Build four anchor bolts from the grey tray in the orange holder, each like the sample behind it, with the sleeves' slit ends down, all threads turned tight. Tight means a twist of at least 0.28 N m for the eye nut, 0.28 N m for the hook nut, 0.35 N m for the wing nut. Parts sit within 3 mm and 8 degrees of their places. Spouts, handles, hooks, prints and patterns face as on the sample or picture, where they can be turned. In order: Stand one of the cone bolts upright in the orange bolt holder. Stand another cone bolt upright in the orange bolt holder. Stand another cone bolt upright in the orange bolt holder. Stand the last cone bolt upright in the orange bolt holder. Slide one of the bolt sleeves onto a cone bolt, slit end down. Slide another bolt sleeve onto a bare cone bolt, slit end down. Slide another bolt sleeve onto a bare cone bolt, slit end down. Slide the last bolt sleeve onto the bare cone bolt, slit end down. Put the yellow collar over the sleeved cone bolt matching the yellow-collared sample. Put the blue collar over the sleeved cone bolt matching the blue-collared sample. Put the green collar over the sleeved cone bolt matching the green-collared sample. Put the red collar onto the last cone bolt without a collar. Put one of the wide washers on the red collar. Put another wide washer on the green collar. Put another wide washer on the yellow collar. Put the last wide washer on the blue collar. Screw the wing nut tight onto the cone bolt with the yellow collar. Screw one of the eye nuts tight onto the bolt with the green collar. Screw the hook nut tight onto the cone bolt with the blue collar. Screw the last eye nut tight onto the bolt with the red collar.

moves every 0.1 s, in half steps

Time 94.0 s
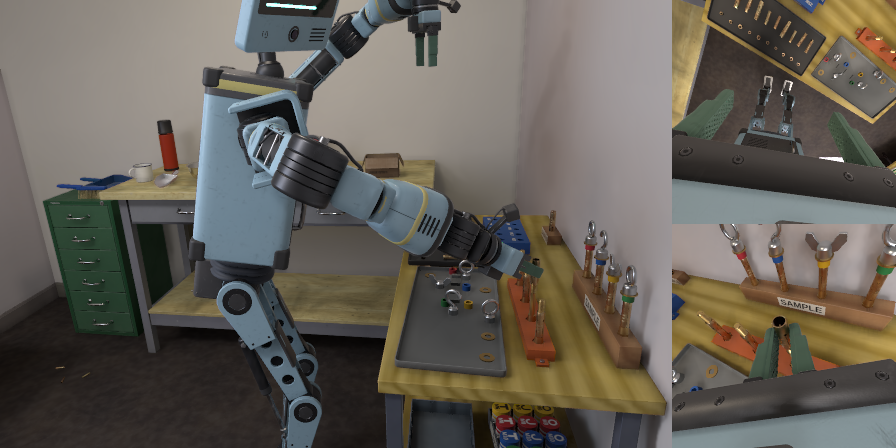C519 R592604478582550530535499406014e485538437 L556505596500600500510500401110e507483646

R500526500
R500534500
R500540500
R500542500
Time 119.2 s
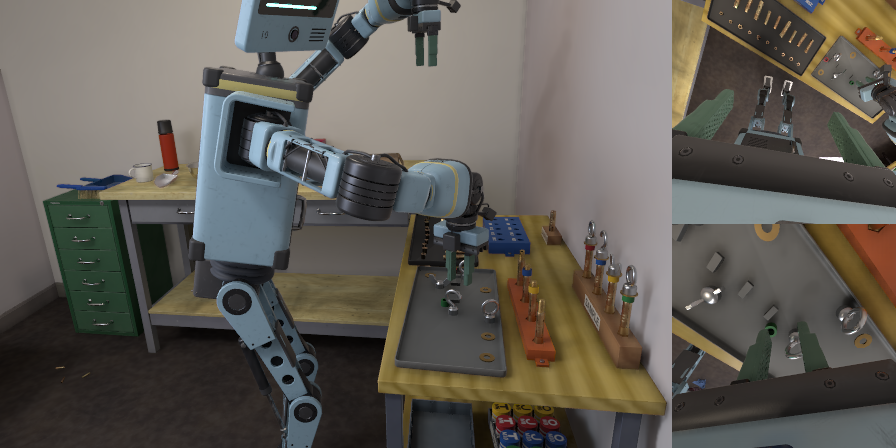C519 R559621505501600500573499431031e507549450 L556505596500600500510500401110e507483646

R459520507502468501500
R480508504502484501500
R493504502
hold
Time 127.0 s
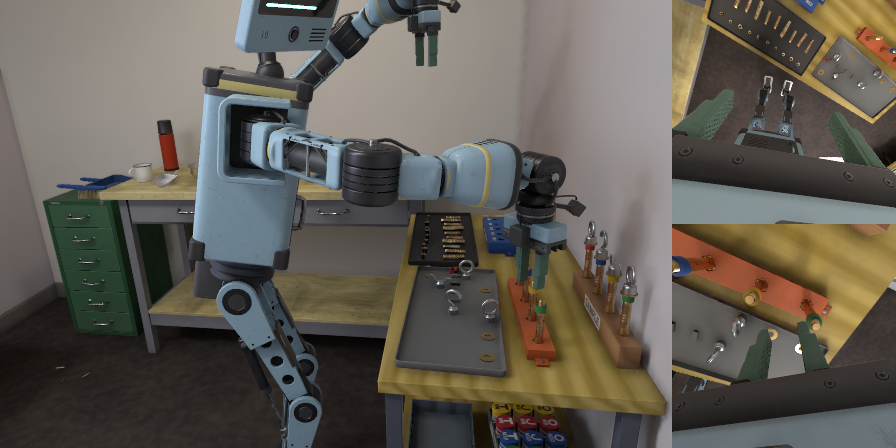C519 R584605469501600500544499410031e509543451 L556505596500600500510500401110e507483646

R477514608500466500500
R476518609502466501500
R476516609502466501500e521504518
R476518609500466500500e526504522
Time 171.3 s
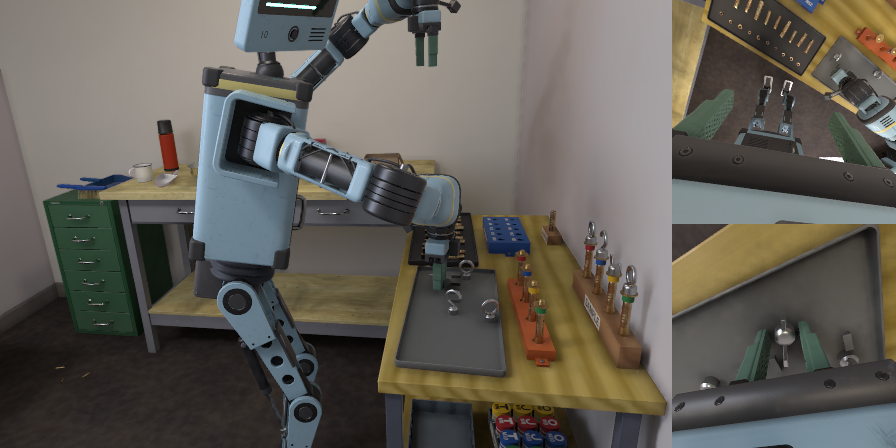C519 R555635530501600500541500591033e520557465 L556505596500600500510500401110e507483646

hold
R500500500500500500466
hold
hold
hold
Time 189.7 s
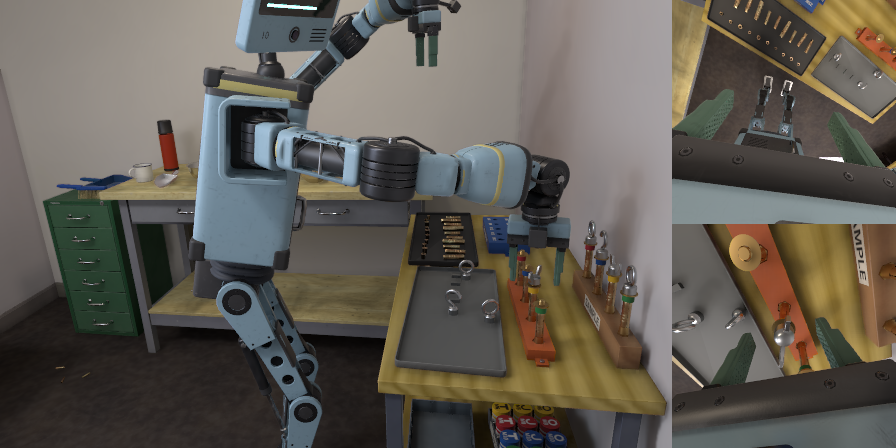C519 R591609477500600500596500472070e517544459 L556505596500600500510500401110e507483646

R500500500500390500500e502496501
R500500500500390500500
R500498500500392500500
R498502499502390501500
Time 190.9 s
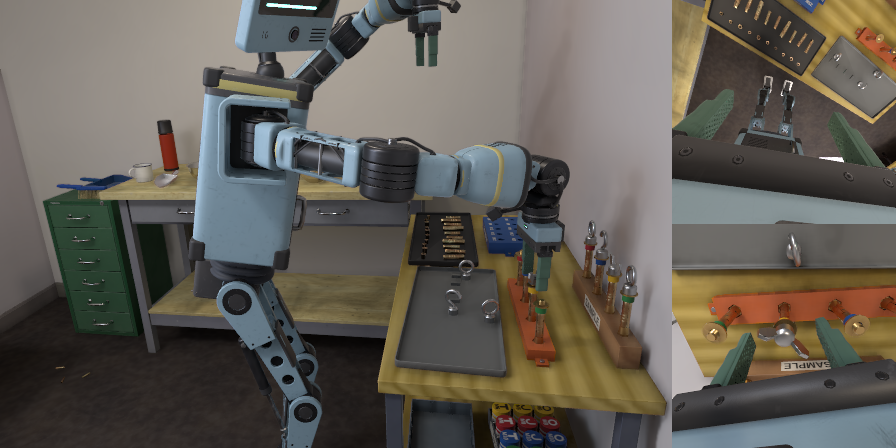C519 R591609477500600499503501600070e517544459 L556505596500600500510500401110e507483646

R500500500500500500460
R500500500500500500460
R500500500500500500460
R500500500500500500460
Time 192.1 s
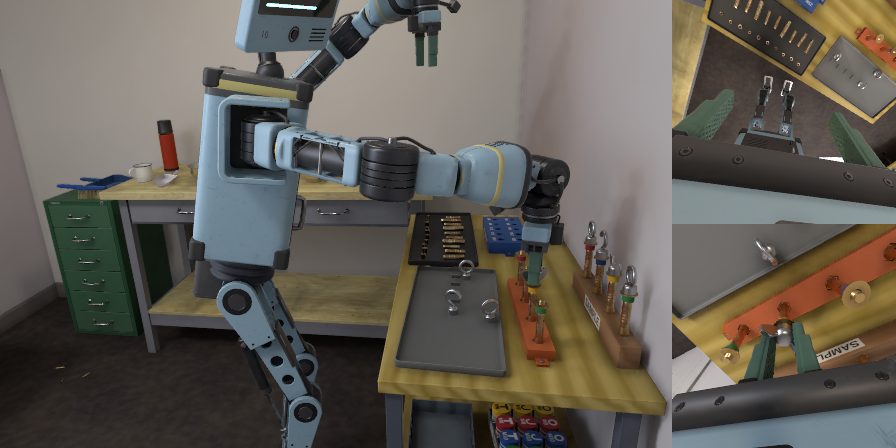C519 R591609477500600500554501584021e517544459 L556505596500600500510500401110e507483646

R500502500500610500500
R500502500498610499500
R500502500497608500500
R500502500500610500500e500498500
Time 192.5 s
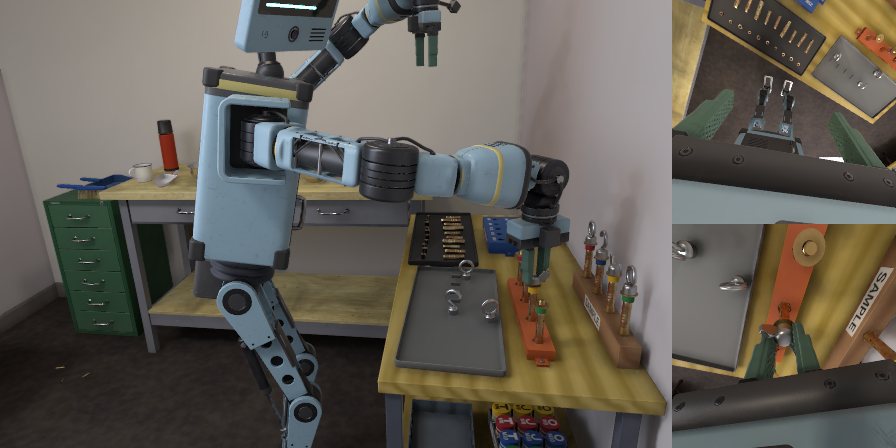C519 R591609477500600500598500519021e517545459 L556505596500600500510500401110e507483646

R500502500500608500500
R498502499499608502500
R498502499499608502500
R498502499499610502500e500498500
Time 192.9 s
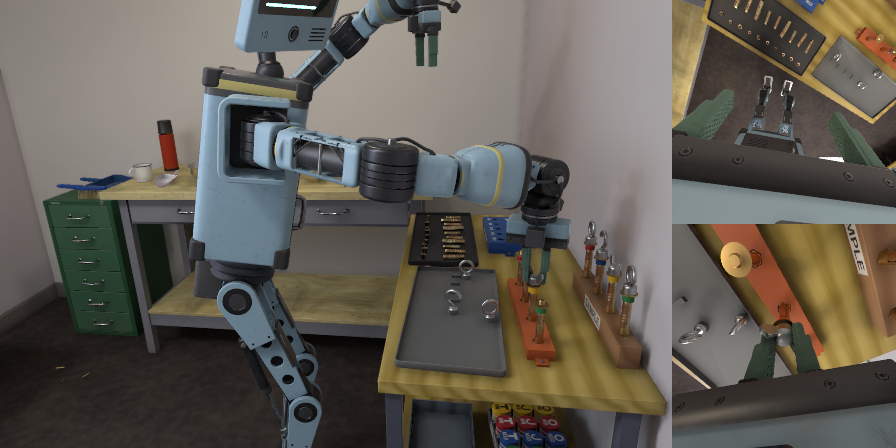C519 R591609477500600500582500442021e517545459 L556505596500600500510500401110e507483646

R498502499499610502500
R498502499499610502500
R498502499499610502500
R498502499499610502500e502496501
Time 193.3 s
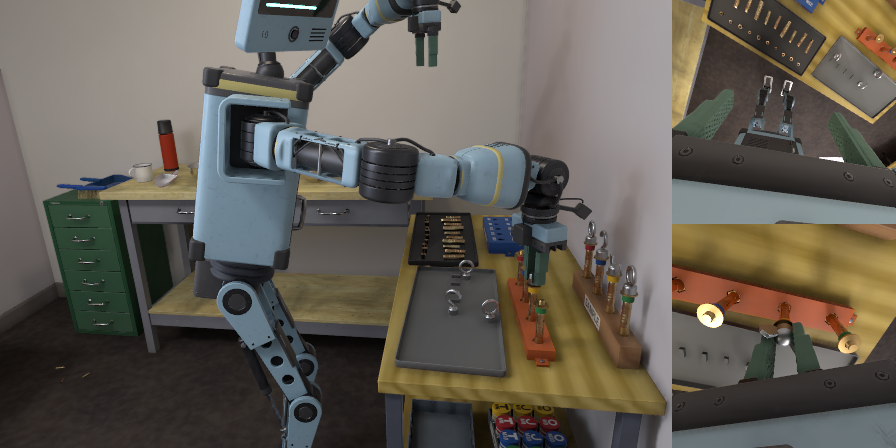C519 R591609477501600500515500401021e517545459 L556505596500600500510500401110e507483646

R498502499499610502500
R498502499500610503500
R498500499500610503500
R497500500500610503500
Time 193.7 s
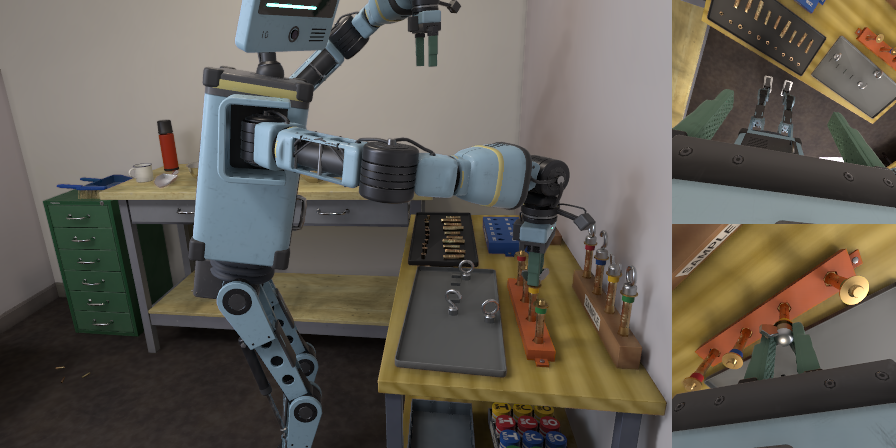C519 R591609477500600500439500421021e517545459 L556505596500600500510500401110e507483646

R497502500499610502500e502496501
R499502502499610502500
R499500502502608501500
R499500502502608501500
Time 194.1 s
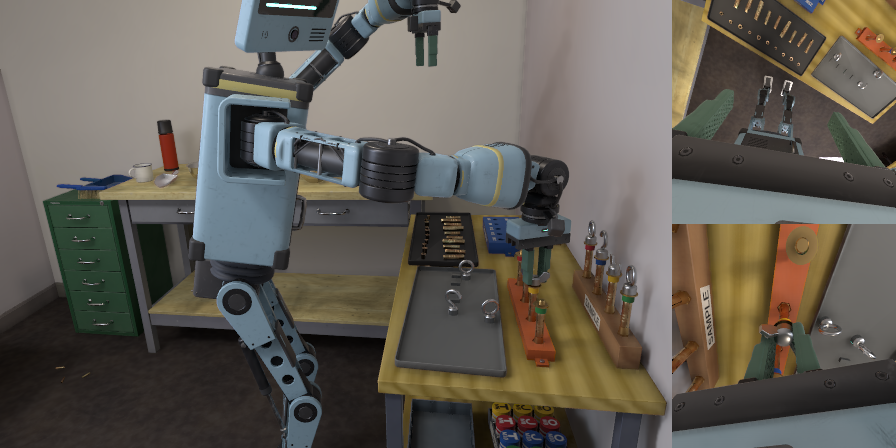C519 R591610477501600499400500490021e517545459 L556505596500600500510500401110e507483646

R499500502502608501500e502498501
R499500502502608501500
R499500502500606500500
R499500502500590500500
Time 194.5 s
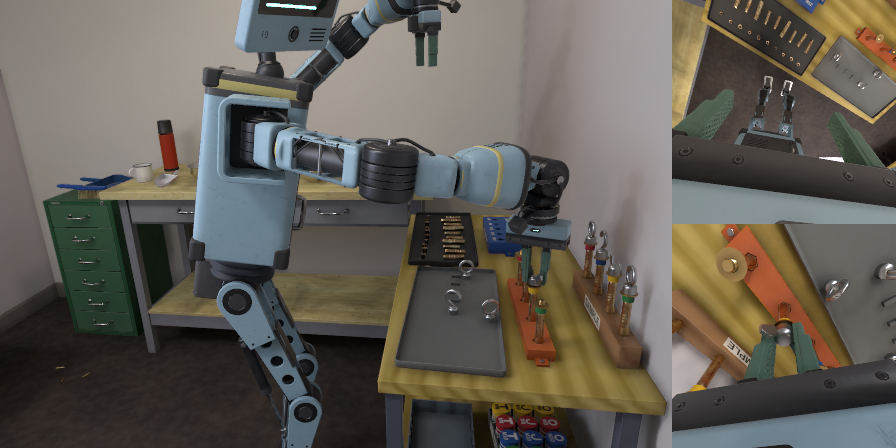C519 R591610477500600499423501564021e517545459 L556505596500600500510500401110e507483646

R499500502502568501500
R500500500502538501500
hold
hold
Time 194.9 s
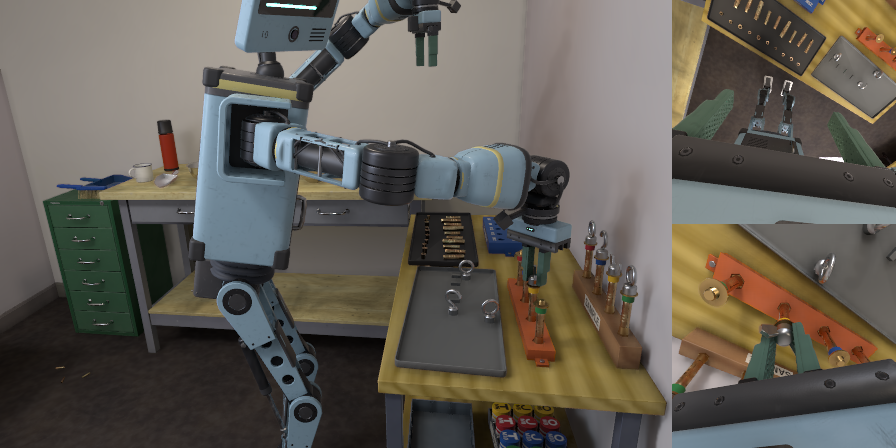C519 R591610477500600499447501585021e517546459 L556505596500600500510500401110e507483646

R499500502500500500540
R499500502500500500540
R500500500502500501540
R501500498502500501531
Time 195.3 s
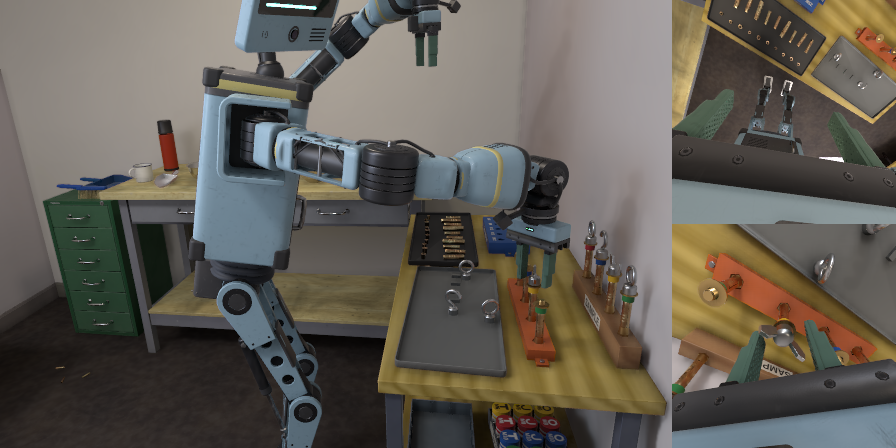C519 R591610477500600499447500585054e517546459 L556505596500600500510500401110e507483646

hold
hold
R500500500500496500500
R500500500500476500500e501492498
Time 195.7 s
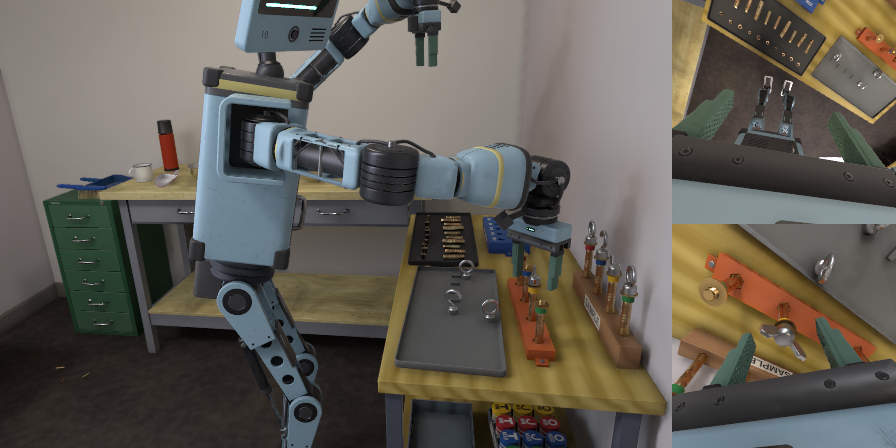C519 R591610477499600500446500584070e517546459 L556505596500600500510500401110e507483646

R500500500500452500500
R500500500500424500500
R500500500501406498500
R500500500501398498500
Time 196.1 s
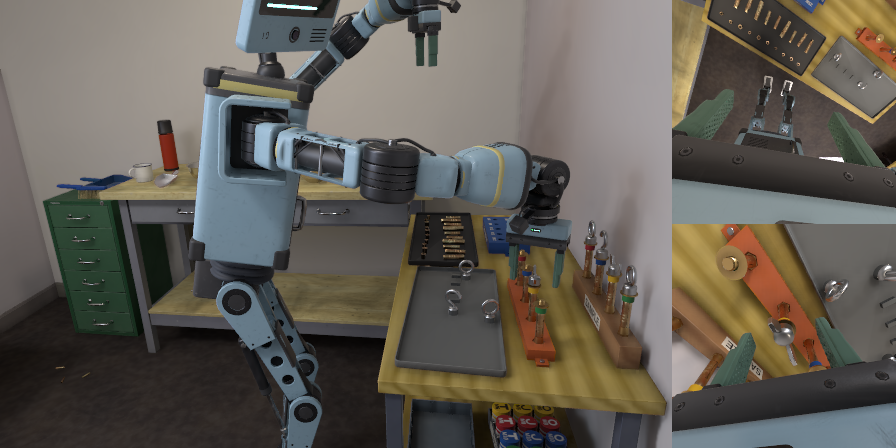C519 R591610477500600500412500547070e517545459 L556505596500600500510500401110e507483646

R500500500500396500500e502496501
R500500500500396500500
R500500500500396500500
R500502500500394500500
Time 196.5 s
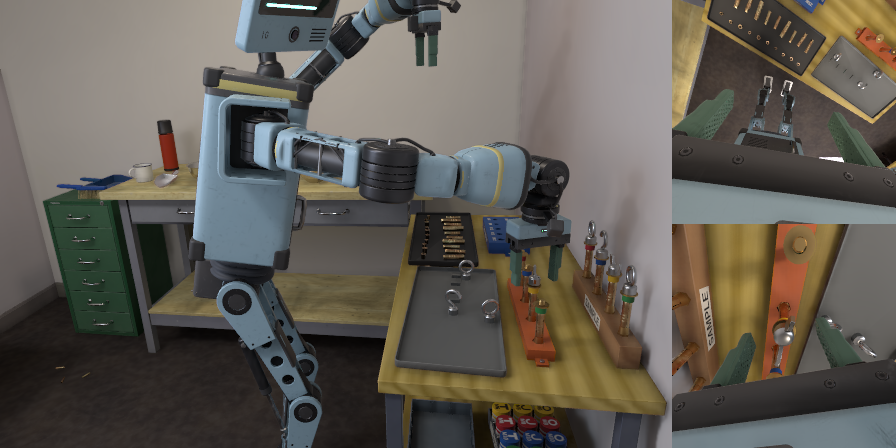C519 R591610477500600500404500472070e517545459 L556505596500600500510500401110e507483646

R500500500500394500500e502496501
R500500500502394501500
R500500500500396500500
R499502502500396500500
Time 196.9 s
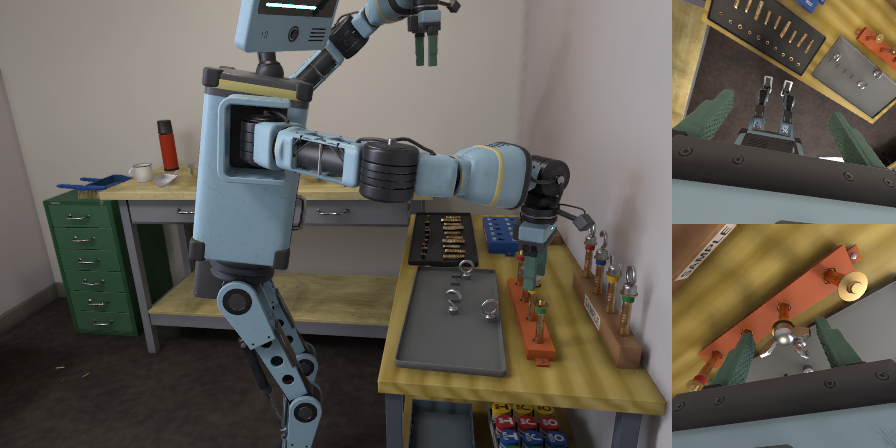C519 R591610477500600500452500413070e517545459 L556505596500600500510500401110e507483646

R500500500500396500500e500496500
R500500500500394500500
R500500500500396500500
R500502500500396500500
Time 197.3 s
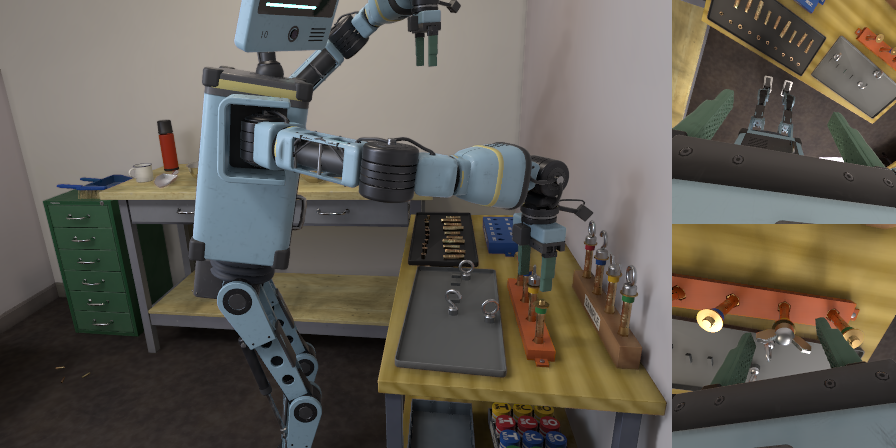C519 R591610477500600500526500404070e517545459 L556505596500600500510500401110e507483646

R500500500500394500500e503496500
R500500500500396500500
R500498500500396500500
R500498500500396500500
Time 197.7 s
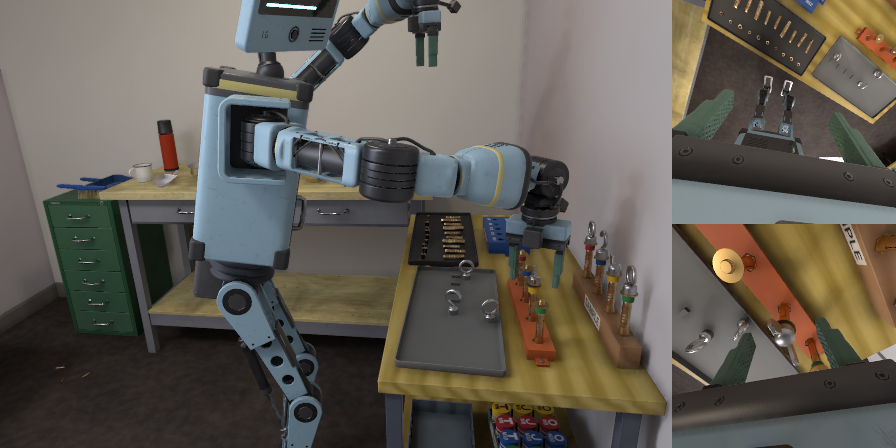C519 R591610477500600500587500450070e517544459 L556505596500600500510500401110e507483646

R500500500500398500500
R500502500500414500500e502494501
R500502500500436500500
R500498500500466500500
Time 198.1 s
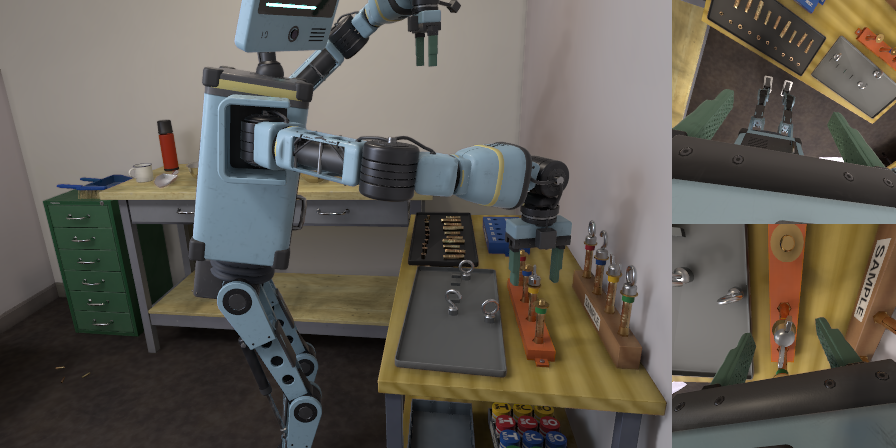C519 R591610477500600500599500510070e517544459 L556505596500600500510500401110e507483646

R500500500500488500500
R500500500500498500500
hold
R500500500500500500460
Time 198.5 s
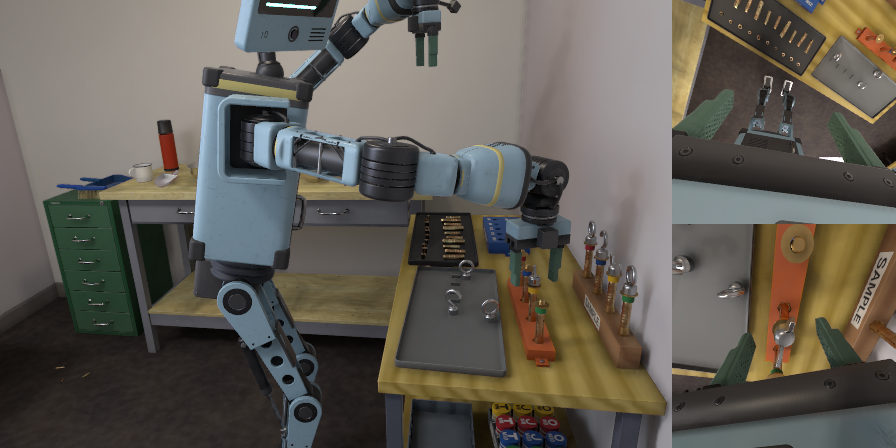C519 R591610477500600500599500516070e517544459 L556505596500600500510500401110e507483646

R500500500500500500460
R500500500500500500460
R500500500500500500460
R500500500500500500465
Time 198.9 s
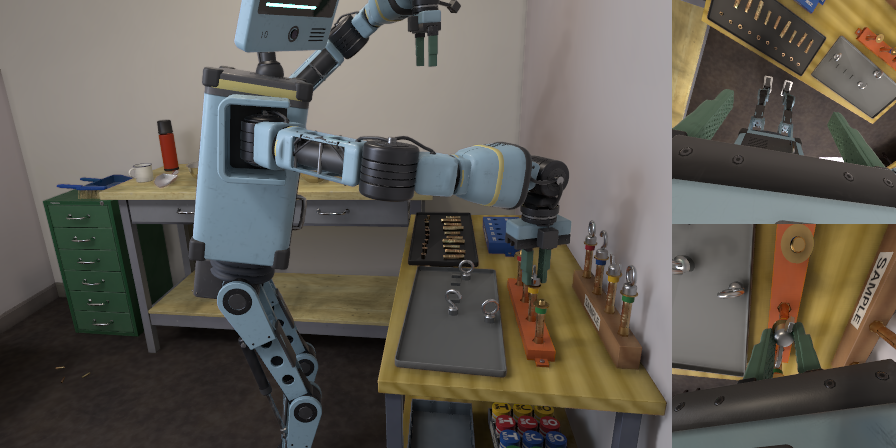C519 R591610477500600500599500516022e517544459 L556505596500600500510500401110e507483646

hold
R500500500500504500500
R500500500500524500500
R500500500500550500500
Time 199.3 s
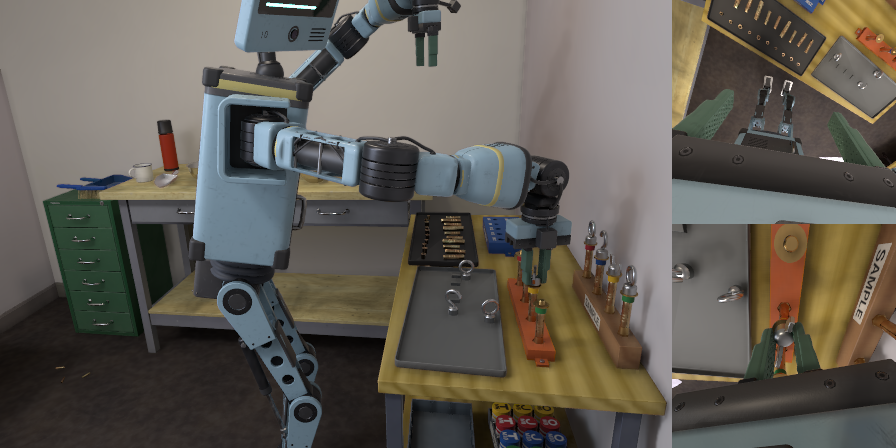C519 R591610477500600500600500504021e517544459 L556505596500600500510500401110e507483646

R500500500500576500500
R500500500500594500500
R500500500500604500500e503496500
R500500500499606502500
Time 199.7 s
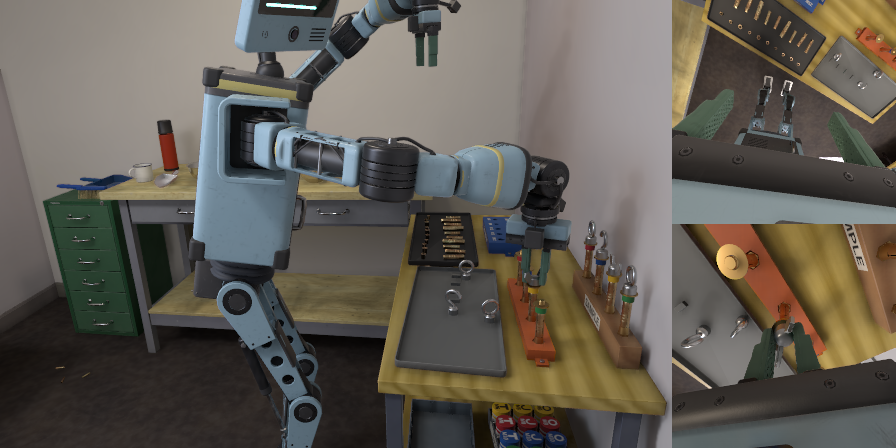C519 R591610477500600500579500439021e517544459 L556505596500600500510500401110e507483646

R500500500499604502500
R498500499500604500500
R498500499500604500500
R498500499499604502500e502496501
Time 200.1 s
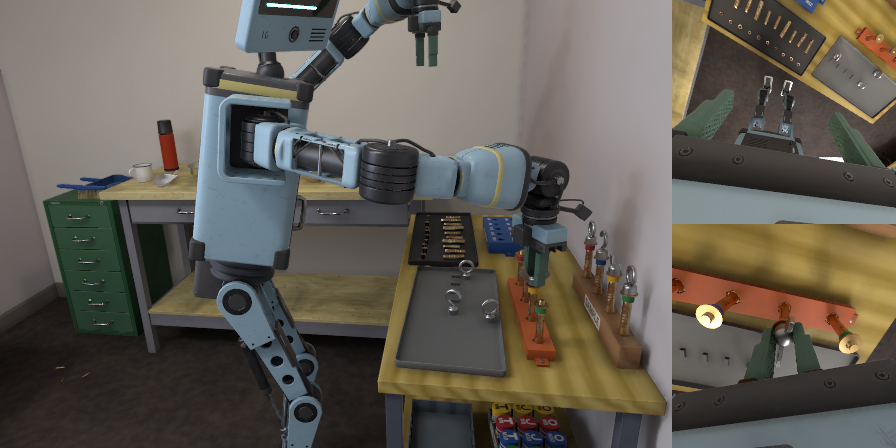C519 R591610477500600500514500401021e517545459 L556505596500600500510500401110e507483646

R500500500499606502500
R498500499499606502500
R498500499499604502500
R497500500499606502500e502498501
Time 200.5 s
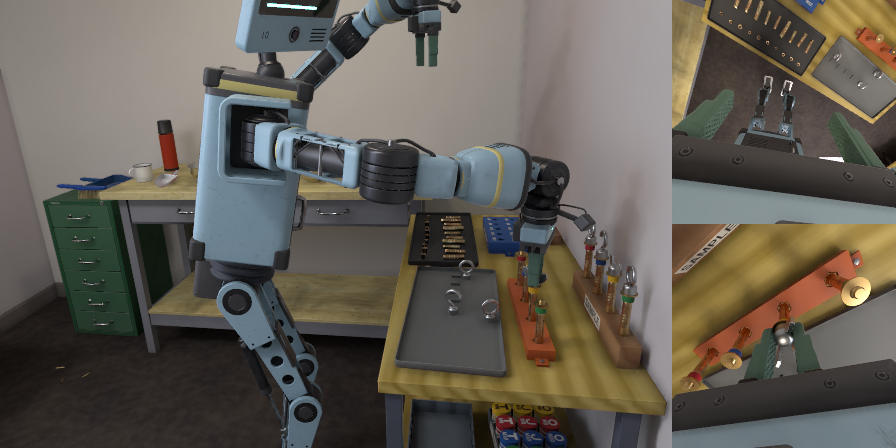C519 R591610477500600500441500419021e517545459 L556505596500600500510500401110e507483646

R497500500499604502500
R497500500499606502500
R498500499500606503500
R498500499502606501500e502496501
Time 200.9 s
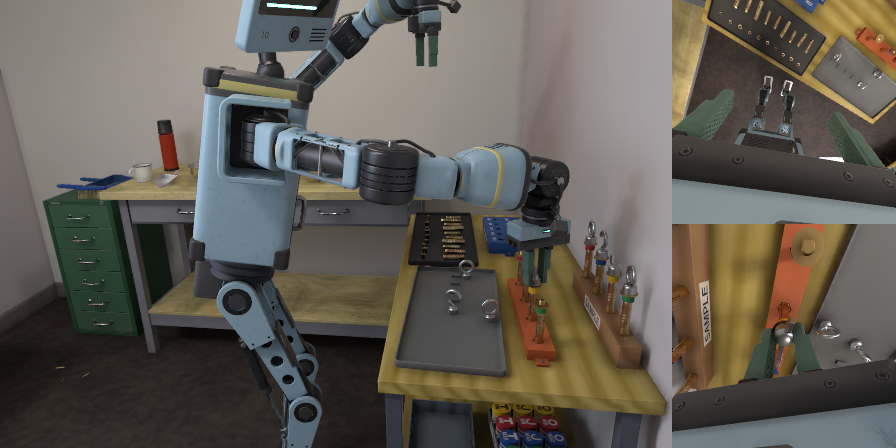C519 R591610477500600500401500485021e517545459 L556505596500600500510500401110e507483646

R499500502499604502500
R499500502499604502500
R499500502499604502500
R497500500502602501500
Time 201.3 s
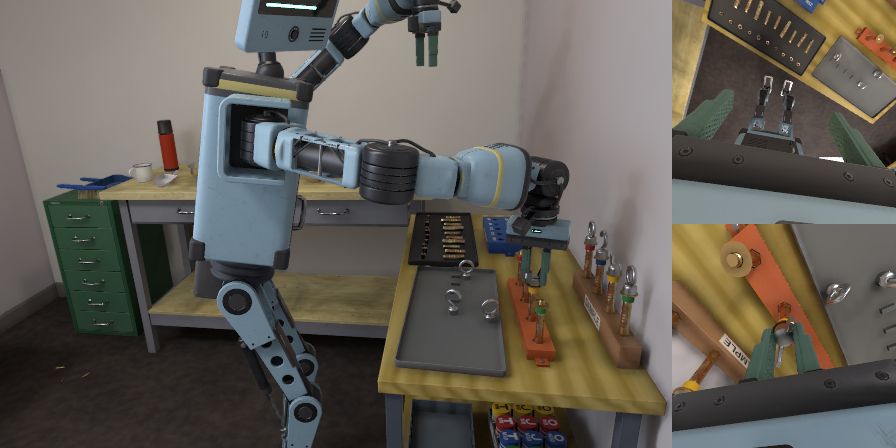C519 R591610477500600499418501557021e517545459 L556505596500600500510500401110e507483646

R499500502502586501500e500496500
R499500502500564500500
R499500502499536502500
hold
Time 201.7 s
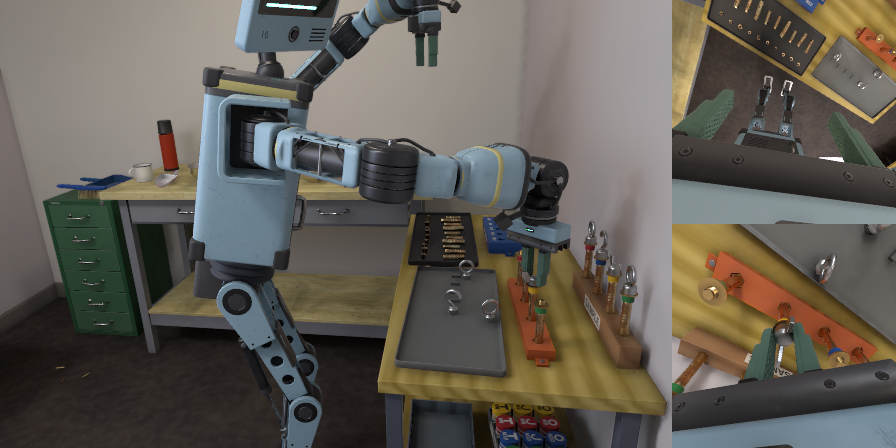C519 R591610477500600499447501585021e517545459 L556505596500600500510500401110e507483646

R500500500502502501500
hold
R499500502502500501540
R499500502502500501540
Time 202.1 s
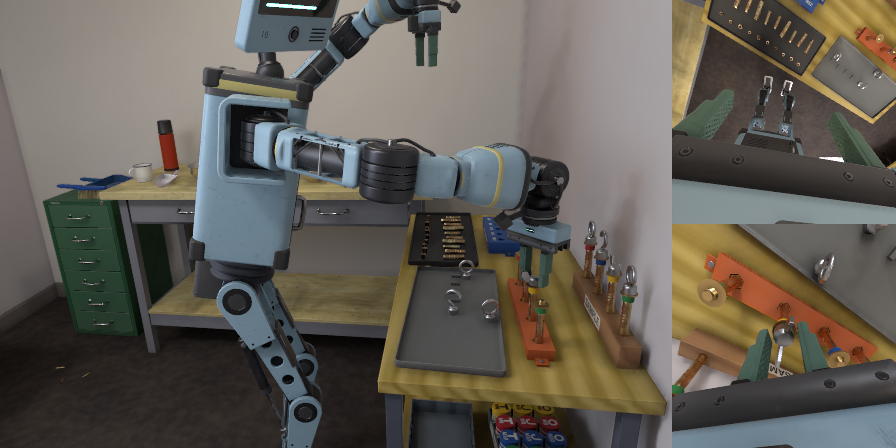C519 R591610477500600500447500585038e517545459 L556505596500600500510500401110e507483646

R500500500500500500539
hold
hold
hold
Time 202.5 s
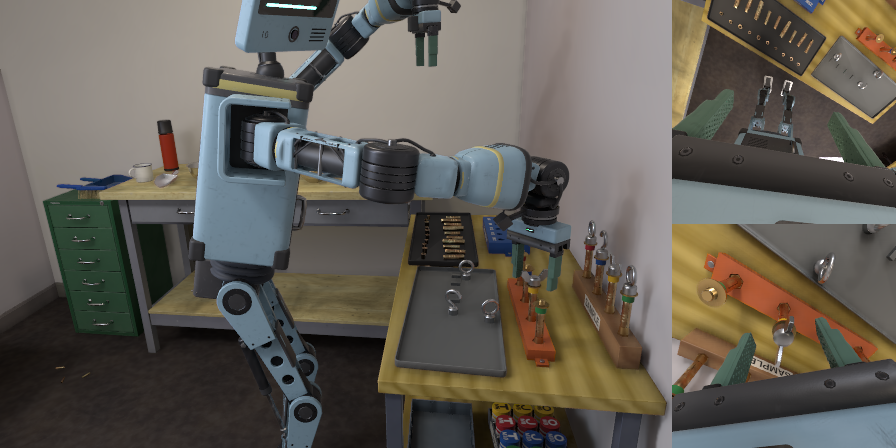C519 R591610477500600499447500585070e517545459 L556505596500600500510500401110e507483646

R500500500500496500500
R500500500500474500500
R500500500500448500500
R500500500500422500500
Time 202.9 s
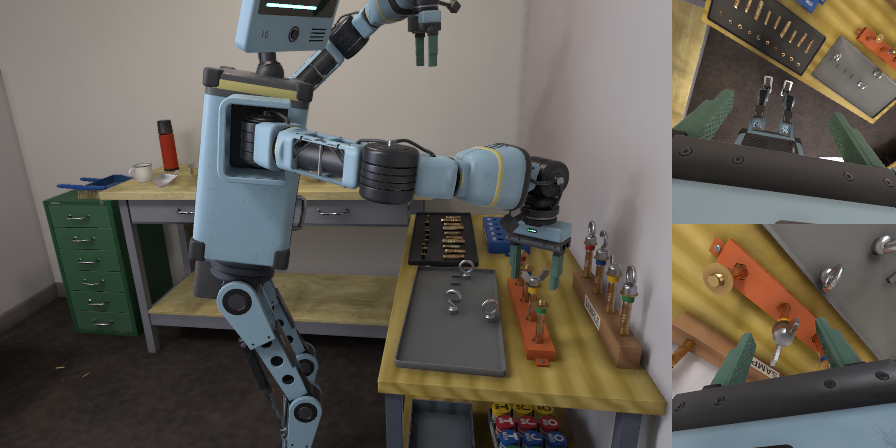C519 R591610477500600499427500568070e517545459 L556505596500600500510500401110e507483646

R500500500500402500500
R500500500502392501500e502494501
R500500500502390501500
R500498500500390500500
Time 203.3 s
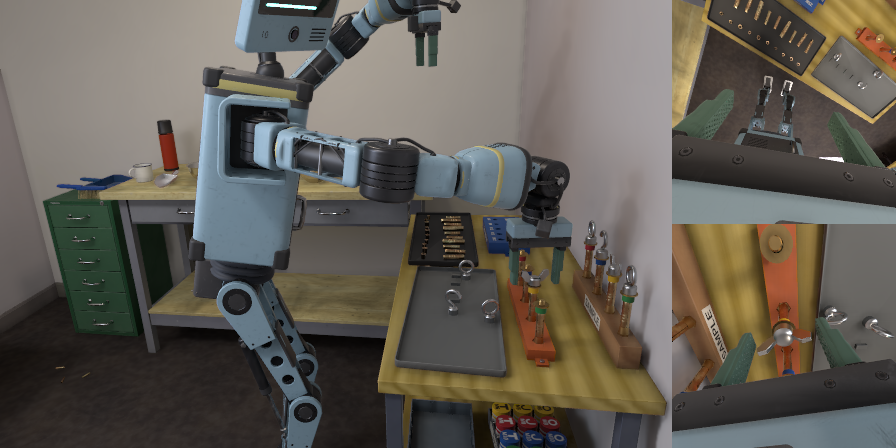C519 R591610477500600500400500496070e517545459 L556505596500600500510500401110e507483646

R500500500500390500500
R500500500500390500500e500496500
R500502500500392500500
R500500500502390501500
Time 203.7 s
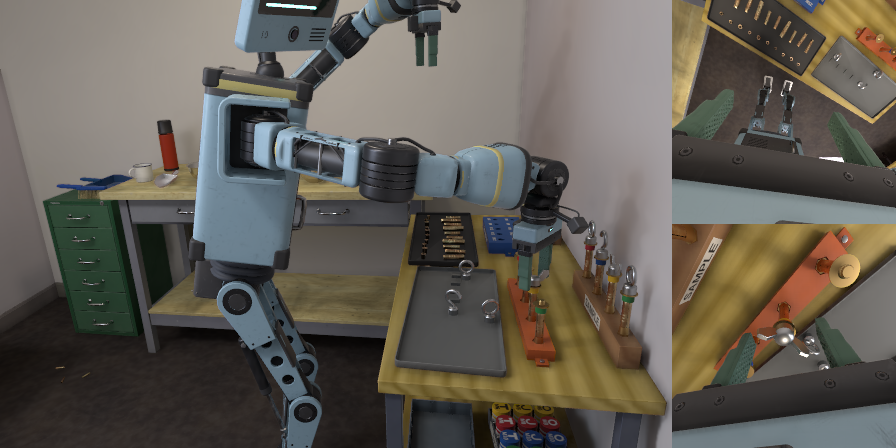C519 R591610477500600499434499425070e517545459 L556505596500600500510500401110e507483646

R500500500502390501500
R500500500500390500500e500496500
R500500500500390500500
R500498500500390500500
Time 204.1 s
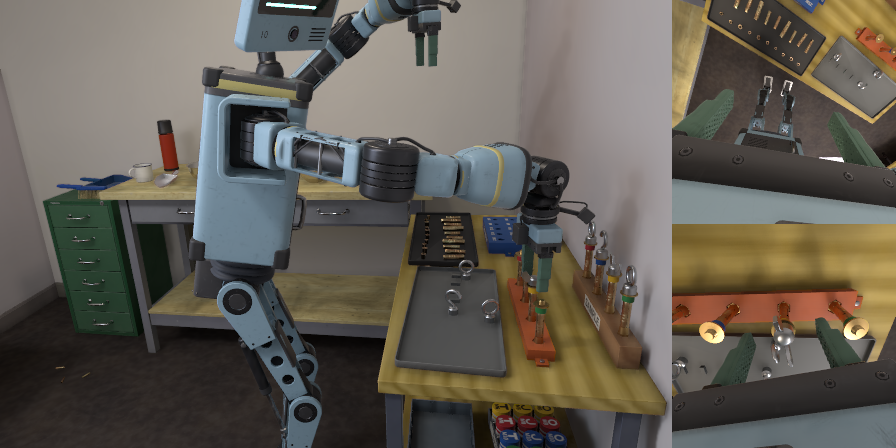C519 R591610477500600499510499400070e517544459 L556505596500600500510500401110e507483646

R500502500502390501500
R500500500502390501500e501496498
R500500500500390500500
R500500500501390498500
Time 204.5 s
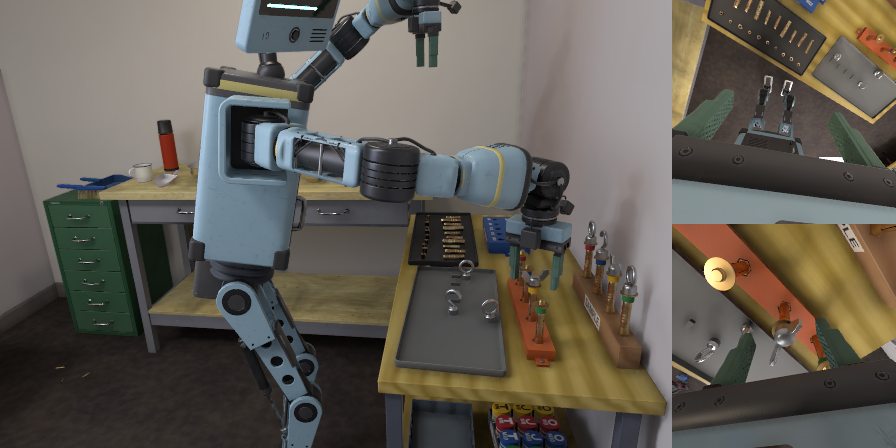C519 R591610477500600499579500439070e517545459 L556505596500600500510500401110e507483646

R500498500501392498500
R500500500500390500500e500496503
R500500500500390500500
R502498501500390500500
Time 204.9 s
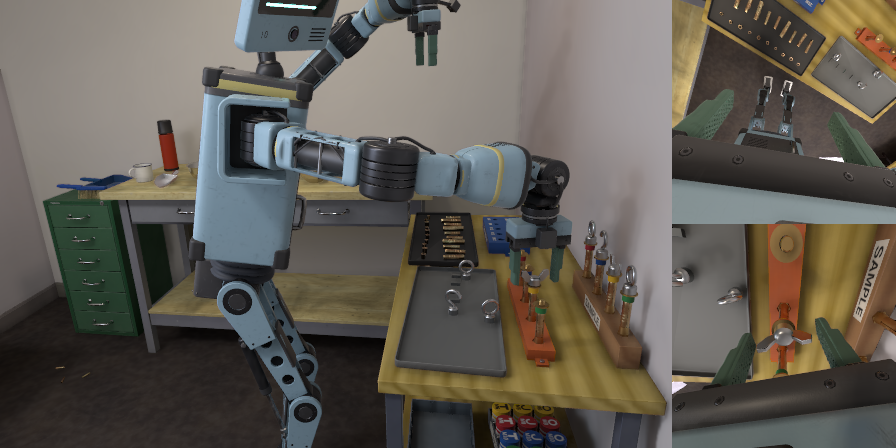C519 R591610477500600500599500515070e517544459 L556505596500600500510500401110e507483646

R498504499500394500500
R500500500500410500500e501496498
R500500500500434500500
R500500500500462500500
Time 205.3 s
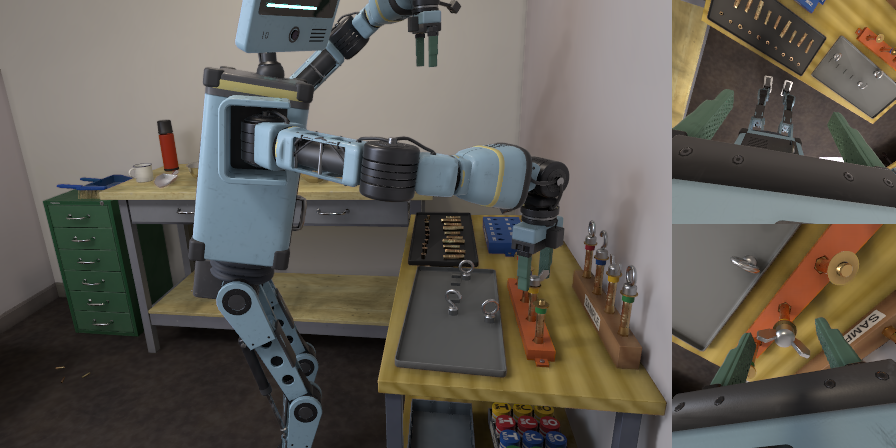C519 R591610477500600500573500568070e517544459 L556505596500600500510500401110e507483646

hold
hold
R500500500
R500500500500500500460
R500500500500500500460
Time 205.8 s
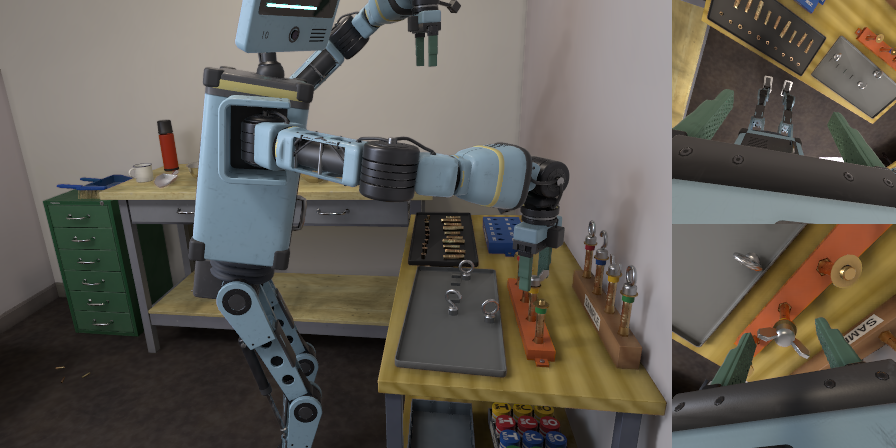C519 R591610477500600499572500570067e517544459 L556505596500600500510500401110e507483646

R500500500500500500460
R500500500500500500460
R500500500500500500461
hold
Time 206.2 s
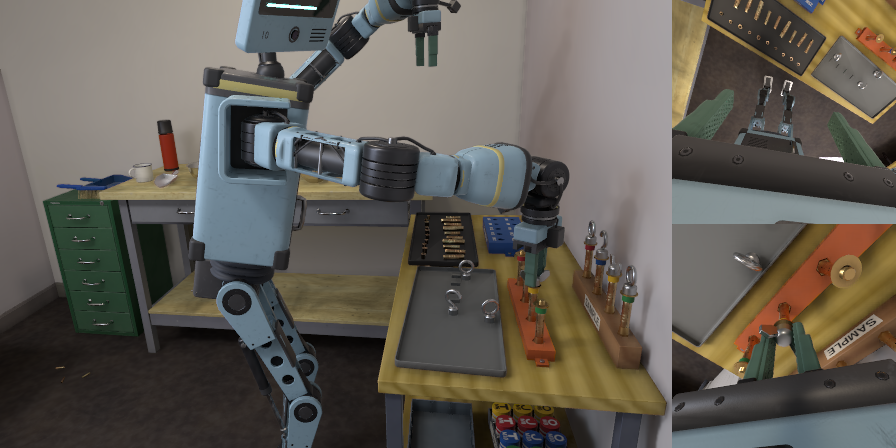C519 R591610477500600499572500570021e517544459 L556505596500600500510500401110e507483646

R500500500500504500500
R500500500500526500500
R500500500500550500500
R500500500500578500500
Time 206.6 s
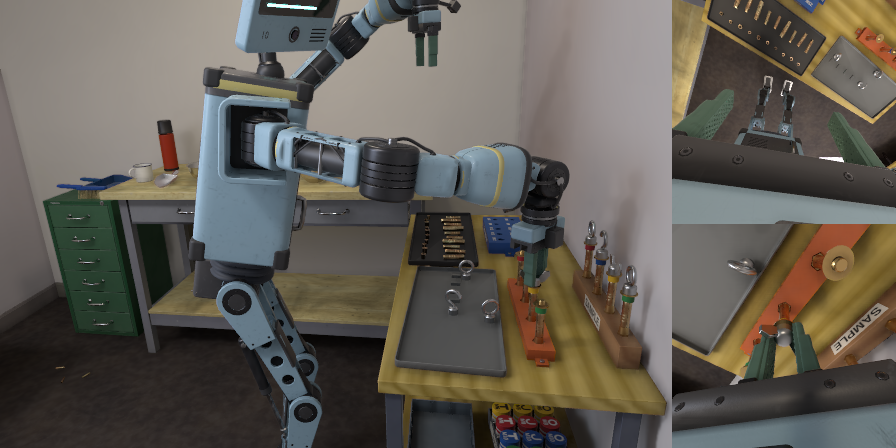C519 R591610477500600500583500555021e517545459 L556505596500600500510500401110e507483646

R500500500500598500500e502496501
R500500500500608500500
R500500500499608502500
R500500500499610502500
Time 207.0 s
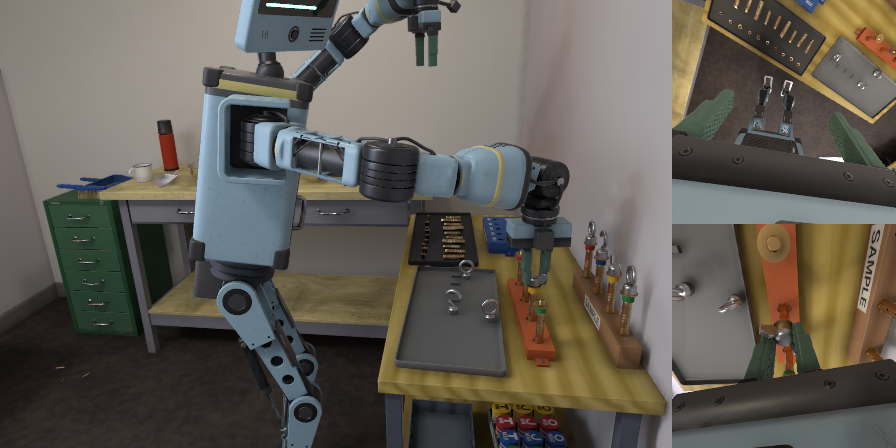C519 R591610477500600500598500483021e517545459 L556505596500600500510500401110e507483646

R500500500500610500500
R498500499500608500500e501496498
R500500500499610502500
R500500500499610502500
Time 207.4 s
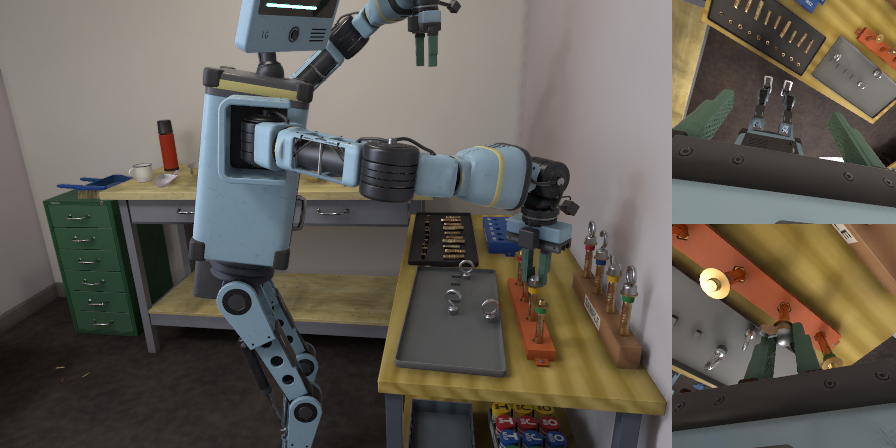C519 R591610477500600500555500417021e517545459 L556505596500600500510500401110e507483646

R498500499499610502500
R498500499500610500500e500498500
R498500499499610502500
R497500500499610502500
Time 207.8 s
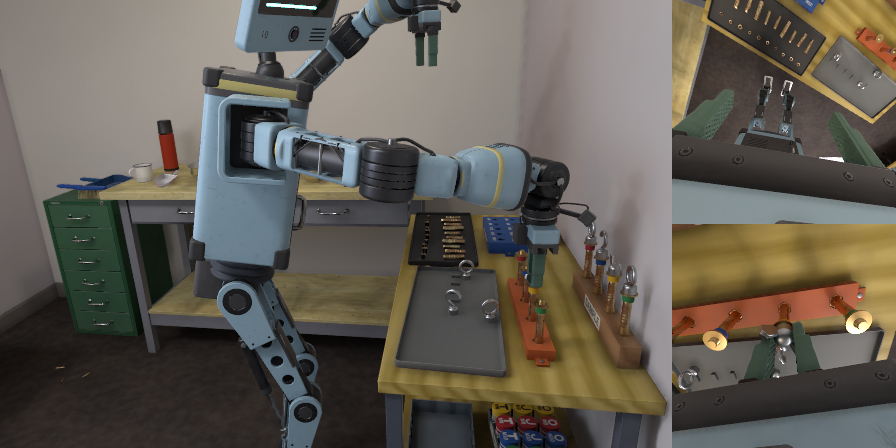C519 R591610477500600500478500402021e517545459 L556505596500600500510500401110e507483646

R499500502499608502500
R497500500499608502500e503496500
R498500499499608502500
R498500499500610500500
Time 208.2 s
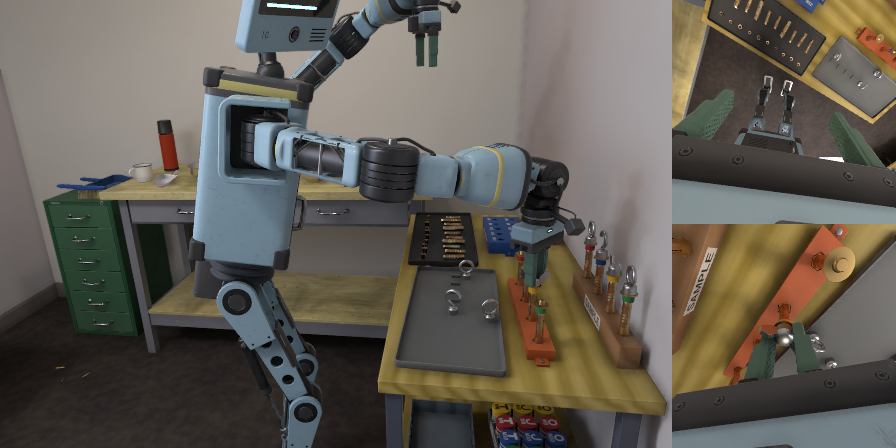C519 R591610477500600499414500448021e517545459 L556505596500600500510500401110e507483646

R497500500502610501500
R499500502500608503500e502498504
R499500502500606503500
R499500502499588502500
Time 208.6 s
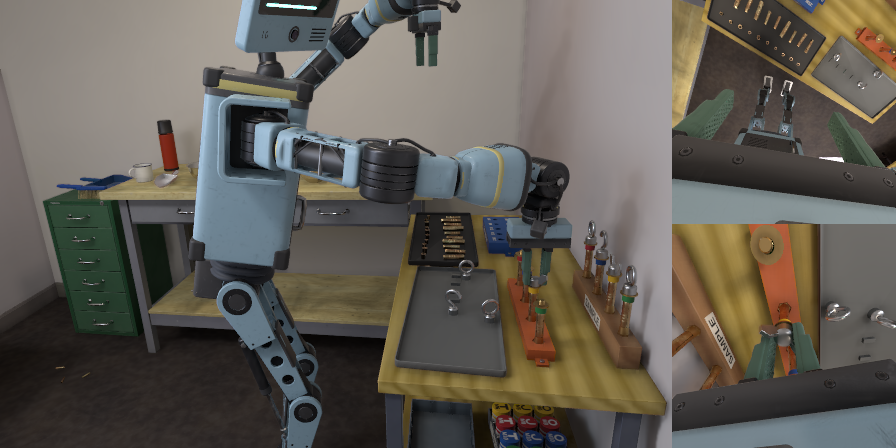C519 R591610477500600500403500525021e517545459 L556505596500600500510500401110e507483646

R499500502500568500500
R499500502502538501500
hold
hold
